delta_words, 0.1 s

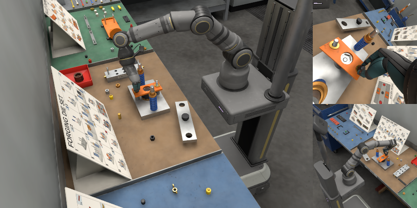R -127 735 882, -6 98 17, 35 18 -92, 5, tips 13 26 104, 13 51 105, 6 37 56. Base. Camera 825, -4 69 73, 100 5 0

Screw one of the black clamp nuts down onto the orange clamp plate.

R up 1 cw 37 close 5t502517494i503482493m500500498 B500500500
